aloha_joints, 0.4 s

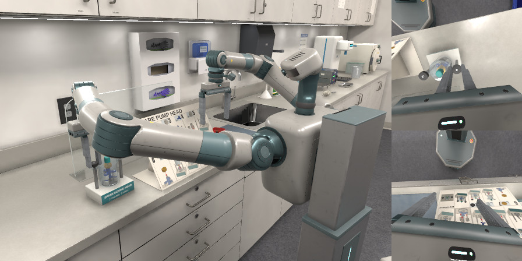R joints 116 6 -79 101 -62 98 -81, 435 79 235, 0 0 -100, 0 100 0, 128. L joints -24 109 31 92 107 -96 20, 494 607 153, -1 0 -100, -14 99 0, 27. Torso joints 636. Base. Camera -479 891 615, 75 -57 -34, -61 -79 0
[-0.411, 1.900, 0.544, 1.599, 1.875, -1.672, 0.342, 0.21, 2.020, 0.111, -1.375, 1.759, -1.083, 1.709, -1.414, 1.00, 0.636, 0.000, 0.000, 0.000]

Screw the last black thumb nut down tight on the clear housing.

[-0.458, 1.879, 0.624, 1.604, 1.846, -1.706, -0.732, 0.15, 2.021, 0.110, -1.373, 1.756, -1.081, 1.711, -1.415, 1.00, 0.635, 0.000, 0.000, 0.000]
